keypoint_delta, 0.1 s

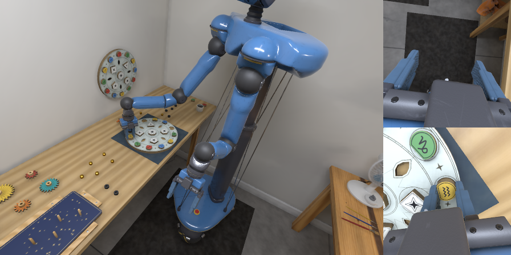R -263 838 932, 6 99 -9, -85 0 -53, 29. L 63 693 419, -28 85 -44, -84 0 55, 94. Base. Camera 880, 9 61 79, 99 -15 0

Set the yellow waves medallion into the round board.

R500506500489500493511500507 L500500500 B500500500
